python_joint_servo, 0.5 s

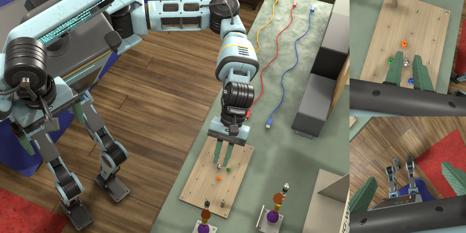R joints 169 28 -94 79 130 -115 59, 439 -164 407, 0 0 -100, 0 -100 0, 110. L joints 125 55 -99 98 -74 52 -25, 590 218 54, 27 -51 -81, -88 -47 0, 18. Torso joints 358. Base. Camera 982 -297 1142, -45 38 -81, 66 75 -1
right.servo_j([2.947, 0.491, -1.641, 1.378, 2.278, -2.010, 1.023])
right.gripper.move(0.110)
left.servo_j([2.181, 0.964, -1.721, 1.707, -1.289, 0.904, -0.436])
left.gripper.move(0.018)
torso.move(0.358)
base.move(0.000, 0.000, 0.000)

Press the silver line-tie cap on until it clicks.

left.servo_j([2.140, 0.959, -1.730, 1.705, -1.314, 0.865, -0.441])
